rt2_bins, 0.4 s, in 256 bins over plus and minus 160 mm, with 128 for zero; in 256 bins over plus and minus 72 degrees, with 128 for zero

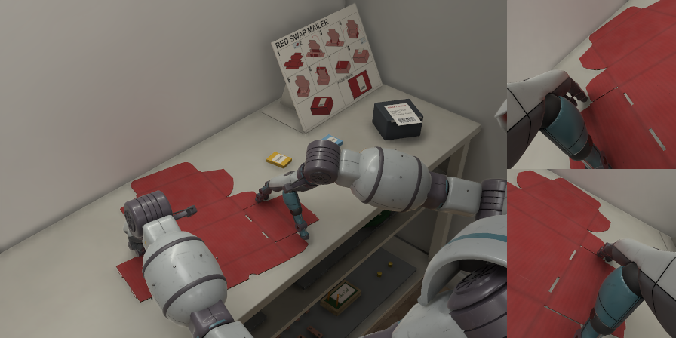R 763 -146 15, -7 7 -99, 97 -21 -9, 119, tips 22 -31 145, 34 159 137, 6 168 143. L 889 203 21, -8 1 -100, -97 21 9, 86, tips 21 14 152, 21 -131 152, 8 -54 93. Base. Camera -90 835 1154, 56 -57 -60, -71 -70 0

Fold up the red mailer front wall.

0 113 130 129 128 128 131 0 128 128 128 128 128 128 128 128 130 104 127 129 128 128 131 76 128 128 128 129 131 129 128 128 128 128 128 128
